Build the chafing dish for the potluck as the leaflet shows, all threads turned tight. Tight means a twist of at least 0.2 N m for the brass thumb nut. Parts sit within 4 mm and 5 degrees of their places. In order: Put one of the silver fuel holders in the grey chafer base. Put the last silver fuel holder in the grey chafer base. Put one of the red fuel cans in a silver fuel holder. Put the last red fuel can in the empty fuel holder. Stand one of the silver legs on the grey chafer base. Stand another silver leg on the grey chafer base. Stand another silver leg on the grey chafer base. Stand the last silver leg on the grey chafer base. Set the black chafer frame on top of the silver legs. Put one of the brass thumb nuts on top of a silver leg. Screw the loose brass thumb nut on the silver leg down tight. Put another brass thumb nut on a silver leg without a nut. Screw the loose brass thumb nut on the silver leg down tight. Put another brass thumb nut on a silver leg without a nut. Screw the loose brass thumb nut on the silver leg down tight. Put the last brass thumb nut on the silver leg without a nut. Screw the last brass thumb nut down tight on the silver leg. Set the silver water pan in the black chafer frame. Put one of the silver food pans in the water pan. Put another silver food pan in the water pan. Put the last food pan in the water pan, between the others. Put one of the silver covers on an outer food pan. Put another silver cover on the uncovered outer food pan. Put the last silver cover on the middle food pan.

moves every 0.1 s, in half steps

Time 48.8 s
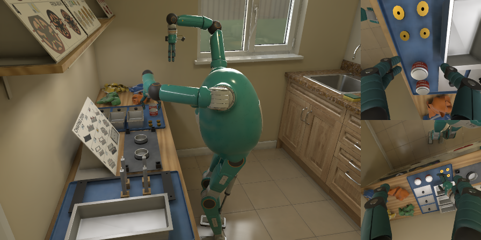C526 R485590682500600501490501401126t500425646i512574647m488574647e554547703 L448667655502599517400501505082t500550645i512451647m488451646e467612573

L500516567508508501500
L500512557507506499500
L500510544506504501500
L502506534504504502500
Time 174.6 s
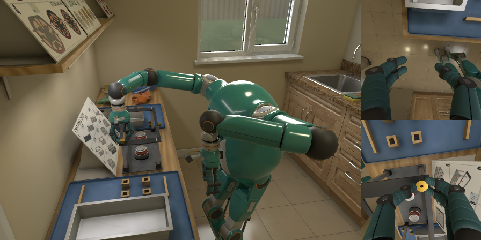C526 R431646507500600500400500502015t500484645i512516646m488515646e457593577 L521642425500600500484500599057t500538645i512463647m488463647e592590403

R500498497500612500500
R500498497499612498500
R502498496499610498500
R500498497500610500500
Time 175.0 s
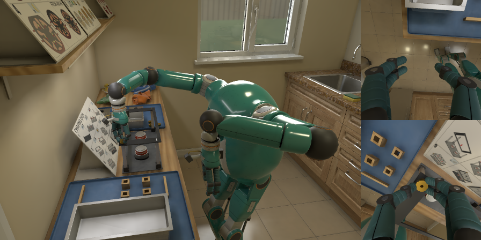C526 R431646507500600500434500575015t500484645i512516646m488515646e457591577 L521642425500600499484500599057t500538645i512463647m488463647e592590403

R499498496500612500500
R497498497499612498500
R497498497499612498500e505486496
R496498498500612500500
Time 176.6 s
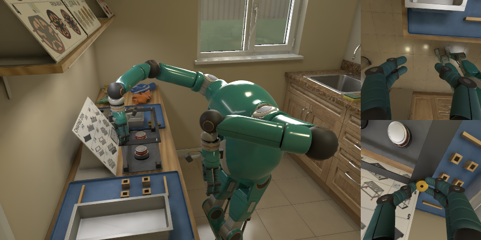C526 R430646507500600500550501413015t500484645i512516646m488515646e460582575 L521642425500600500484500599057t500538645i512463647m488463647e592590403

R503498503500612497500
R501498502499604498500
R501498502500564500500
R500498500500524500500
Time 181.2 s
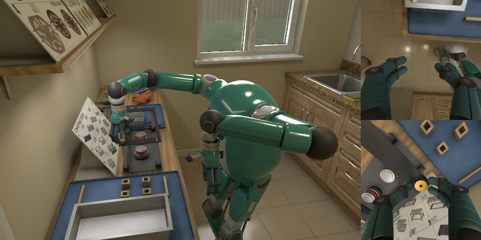C526 R430646507500600500450500414029t500476645i512523646m488523646e457595577 L521642425500600500484500599057t500538645i512463647m488463647e592590403

R500500500500496500500
hold
Rt500504500i500496500m500497500
Rt500505500i500495500m500496500
R501500502500502500500
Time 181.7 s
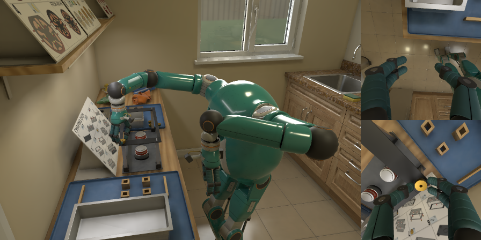C526 R430646507500600500450500413025t500479645i512520646m488521646e457595577 L521642425500600500484500599057t500538645i512463647m488463647e592590403

Rt500505500i500495500m500496500
R498500501500502500500t500499500i500495500m500496500
Ri500498500
R500500500500510500500i500501500m500496501
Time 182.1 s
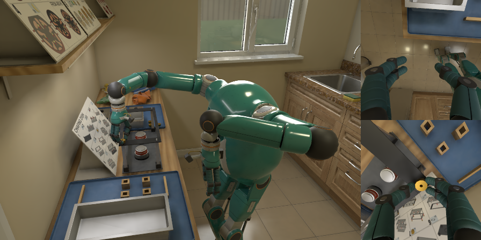C526 R430646507500600500449500414020t500479646i512517647m488517646e457595577 L521642425500600500484500599057t500538645i512463647m488463647e592590403

R502500499502546499500i500501500m500496501
R503500500502584499500t500501500i500499500m500501500
R503500500500604500500t500512496i500490497m500492497
R503500497500610500500t500523490i500482493m500484493e504486502
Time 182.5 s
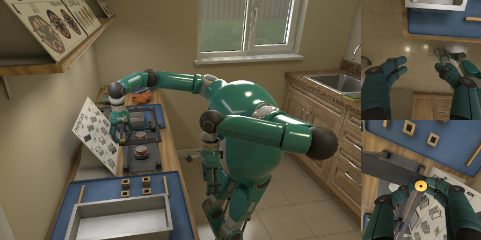C526 R431646507500600500412500452019t500480645i512516647m488516647e457594577 L521642425500600500484500599057t500538645i512463647m488463647e592590403

R502500496500610500500t500529485i500477489m500477489
R500498497500610500500m500477489
R500498497499612498500t500527486i500477490m500476489
R500498497499612498500t500527486m500477489
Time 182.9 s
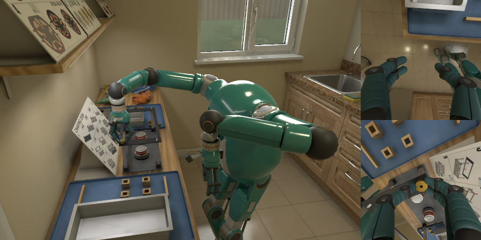C526 R431646507500600500405500532015t500483644i512515646m488515646e457592577 L521642425500600500484500599057t500538645i512463647m488463647e592590403

R502498496499612498500
R502498496500612500500
R500498497502612499500
R497498497500610497500
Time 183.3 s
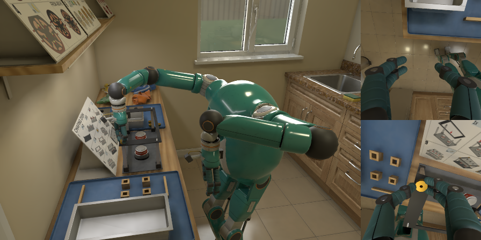C526 R431646506500600500461500592015t500483644i512515646m488515646e458591576 L521642425500600500484500599057t500538645i512463647m488463647e592590403

R497498497499610498500
R499498498500612500500e504484499
R499498498500612500500
R499498498500612500500
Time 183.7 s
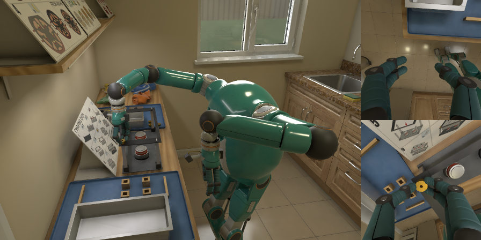C526 R430646506500600500542500591015t500483644i512515646m488515646e459588575 L521642425500600500484500599057t500538645i512463647m488463647e592590403

R497498500500610500500
R497498500499610498500
R497498500499612498500
R497498503500612500500
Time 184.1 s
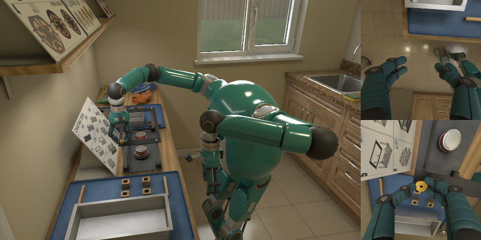C526 R430646506500600500595500530015t500483644i512515646m488515646e459587575 L521642425500600500484500599057t500538645i512463647m488463647e592590403

R498498501500612500500e504482499
R500498503500612500500
R500498503500612500500
R500498503500612500500
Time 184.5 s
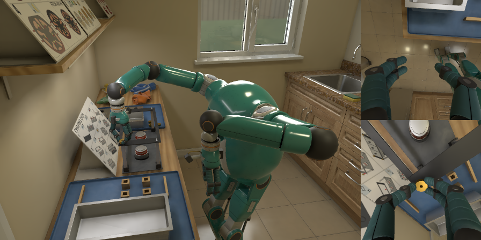C526 R430646507500600500586500449015t500483644i512515646m488515646e460584575 L521642425500600500484500599057t500538645i512463647m488463647e592590403

R500498503500612500500
R503498503500612500500
R501498502499612498500
R501498502499604498500
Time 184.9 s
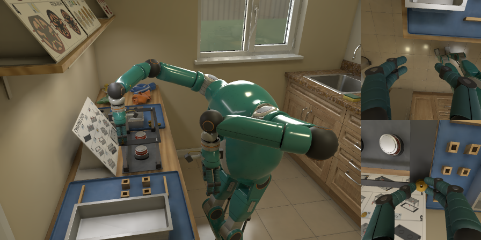C526 R430646507500600500520500402015t500483644i512515646m488515646e461581575 L521642425500600500484500599057t500538645i512463647m488463647e592590403

R501498502502564499500
R500498500500522500500
R500498500500504500500
hold
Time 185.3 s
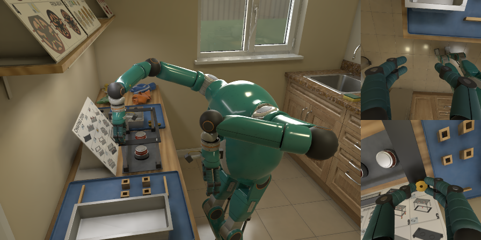C526 R430646507500600500491500400015t500483644i512515646m488515646e461580575 L521642425500600500484500599057t500538645i512463647m488463647e592590403

Rt500521490i500482492m500482492
R502498499t500507497i500494498m500494498
R503498497500498500500t500499500i500501500m500501500
Rt500498500i500502500m500502500
R500498500500490500500t500498500i500503500m500503500
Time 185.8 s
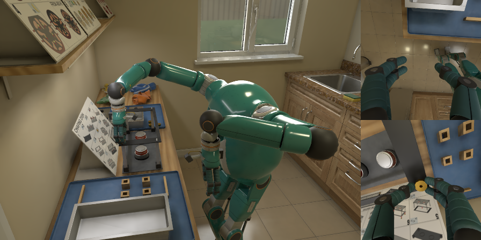C526 R430646507500600500492500400019t500480645i512516647m488516647e461580575 L521642425500600500484500599057t500538645i512463647m488463647e592590403

R499500498500454500500t500497500i500504500m500504500
R499500498500414500500e498508501
R500502500500394500500t500498500
R500500500500390503500i500502500m500502500
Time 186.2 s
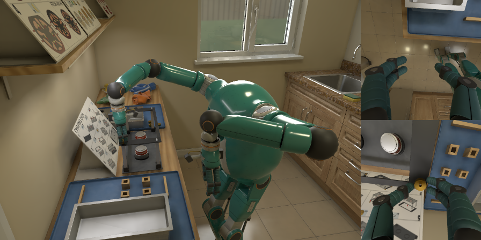C526 R430646507500600500544500410026t500477645i512520647m488520647e461581575 L521642425500600500484500599057t500538645i512463647m488463647e592590403

R497502500500390503500t500501500i500503500m500503500
R497500500500388500500t500500501
R500500500500388500500
R502500499498390501500t500499500
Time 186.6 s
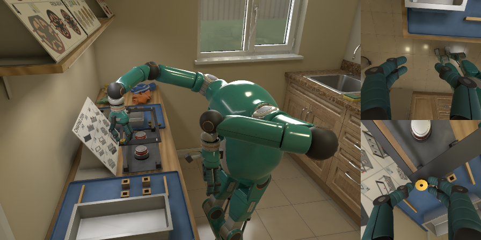C526 R430646507500600500596500473028t500477646i512522647m488522647e459585576 L521642425500600500484500599057t500538645i512463647m488463647e592590403

R502498499500390503500t500499500
R499500498501388502500
R500500497500388500500e500506497
R502500499500388500500
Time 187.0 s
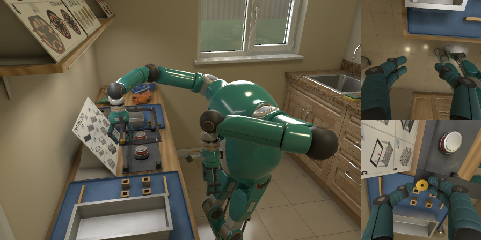C526 R430646506500600500585500553029t500476646i512523647m488523647e459587576 L521642425500600500484500599057t500538645i512463647m488463647e592590403

R500500500500390503500
R500504500500390500500
R502498499500388500500
R503498500498388501500
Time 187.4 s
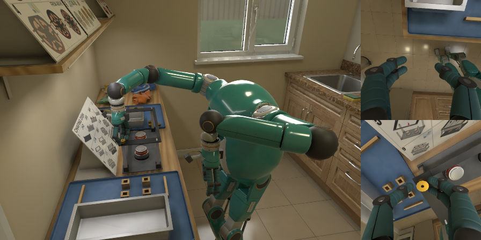C526 R430646506500600500518500598029t500476646i512523647m488523647e458590576 L521642425500600500484500599057t500538645i512463647m488463647e592590403

R503500500498390501500
R500500500500390503500
R500500500501388502500
R501500502500388500500
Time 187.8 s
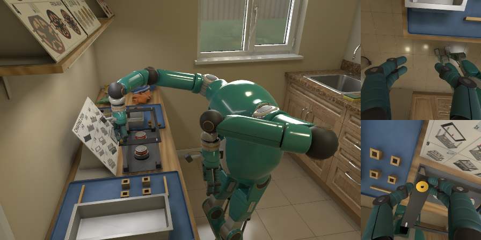C526 R430646506500600500439500579029t500476646i512523647m488523647e458592576 L521642425500600500484500599057t500538645i512463647m488463647e592590403

R501500502500388500500e497502503
R501500502500390500500
R501500502500390500500
R500496500498388501500
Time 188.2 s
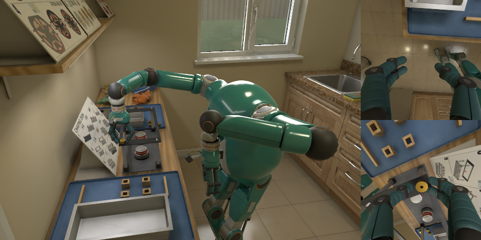C526 R431646507500600500400500508029t500476646i512523647m488523647e457593576 L521642425500600500484500599057t500538645i512463647m488463647e592590403

R498500501498388501500
R498502501500390500500
R498502501501390502500
R500500500498396501500
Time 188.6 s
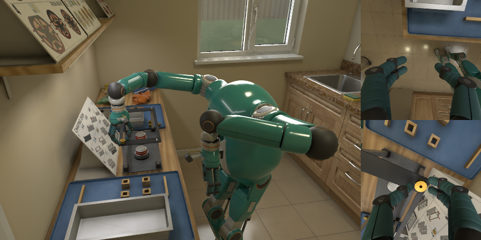C526 R430646507500600500427500432029t500476646i512523647m488523647e457595577 L521642425500600500484500599057t500538645i512463647m488463647e592590403

R501498502500434500500
hold
R500500500500496500500
hold
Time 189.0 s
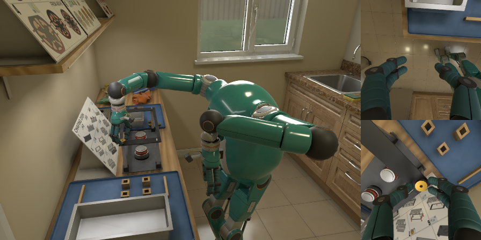C526 R431646507500600500450500413029t500476646i512523647m488523647e457596577 L521642425500600500484500599057t500538645i512463647m488463647e592590403

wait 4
R500502500
hold
hold
hold
R498500501t500505500i500495500m500495500
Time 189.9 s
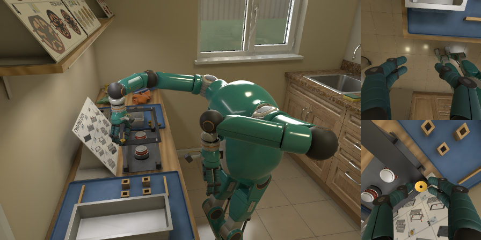C526 R431646507500600500450500413029t500476646i512523647m488523647e457596577 L521642425500600500484500599057t500538645i512463647m488463647e592590403

R498500504500502500500
Rt500505500i500495500m500495500
R500500500500502500500t500505500i500495500m500495500
R500500500500502500500t500503500i500499500m500495500
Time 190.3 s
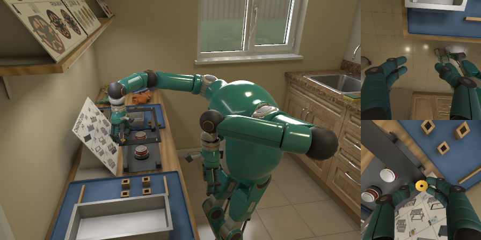C526 R430646508500600500449500414020t500481646i512518647m488517647e456596577 L521642425500600500484500599057t500538645i512463647m488463647e592590403

R500500500500510500500t500500499m500495500
R502500499500546500500t500506497i500494498m500496498e503490500
R502500499500584500500t500518493i500485495m500488495
R502500499500604500500t500524490i500482493m500484493
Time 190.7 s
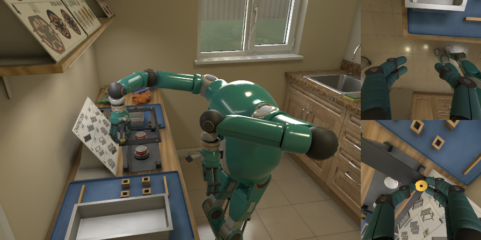C526 R431646508500600500424500436017t500482645i512517647m488515647e457594577 L521642425500600499484500599057t500538645i512463647m488463647e592590403

R503500497500610500500t500522490
R503498497502612499500t500522490i500482493m500483493
R500498497500612497500t500525487i500480491m500481491
R500498497499612498500t500527486i500478490m500479490
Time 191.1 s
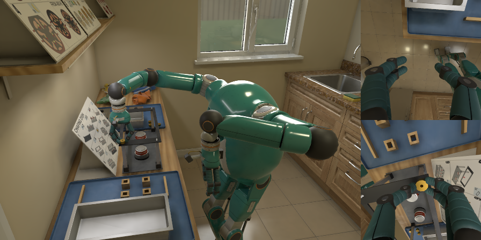C526 R431647507501600500401501513015t500483645i512516646m488515646e457593577 L521642425500600500484500599057t500538645i512463647m488463647e592590403

R500498497500612500500t500528485i500477490m500478490
R500498497500612500500
R499498496500612500500i500477489e505486496
R499498496500610500500
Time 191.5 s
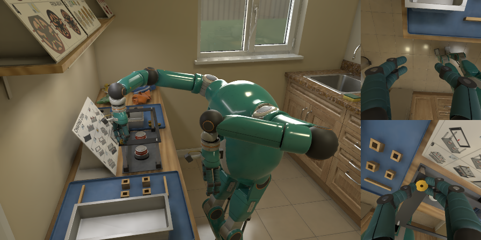C526 R431647507500600500443500582014t500484645i512516646m488514646e458591577 L521642425500600499484500599057t500538645i512463647m488463647e592590403

R499498498500610500500
R499498498499612498500
R499498498499612498500
R496498498499612498500
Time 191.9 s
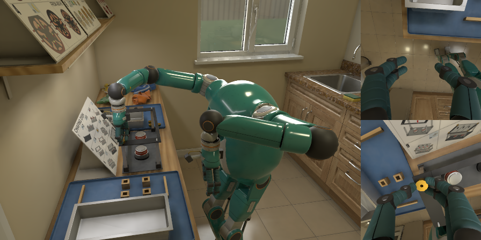C526 R430647506500600500523500597014t500484645i512516646m488514646e458590576 L521642425500600500484500599057t500538645i512463647m488463647e592590403

R497498500502612499500
R497498500502612499500e505484496
R497498500500612500500
R498498501500612500500
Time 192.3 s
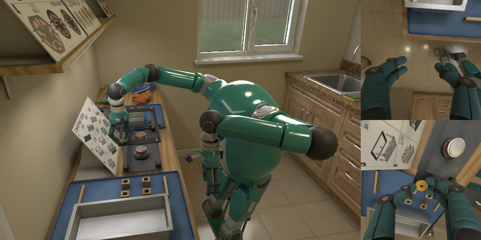C526 R430647506500600500588500548014t500484645i512516646m488514646e459587575 L521642425500600500484500599057t500538645i512463647m488463647e592590403

R500498503500610500500
R498498501500606500500
R498498501499600498500
R500498503499592498500t500526487i500478491m500481492
